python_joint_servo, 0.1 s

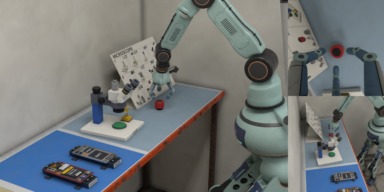R joints 33 27 115 -29 22 -96, 352 -323 843, 1 -32 -95, -1 95 -32, 63, tips 0 -39 147, 34 19 146, -34 20 146. Torso joints 236. Base. Camera 616 1813 1683, -8 -93 -37, -100 9 -1
arm.servo_j([0.570, 0.476, 2.005, -0.510, 0.377, -1.677])
arm.gripper.move(0.063)
arm.move_thumb(0.000, -0.039, 0.147)
arm.move_index(0.034, 0.019, 0.146)
arm.move_middle(-0.034, 0.020, 0.146)
torso.move(0.236)
base.move(0.000, 0.000, 0.000)

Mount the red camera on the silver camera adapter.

arm.servo_j([0.569, 0.485, 2.001, -0.516, 0.376, -1.661])
arm.move_index(0.035, 0.019, 0.146)
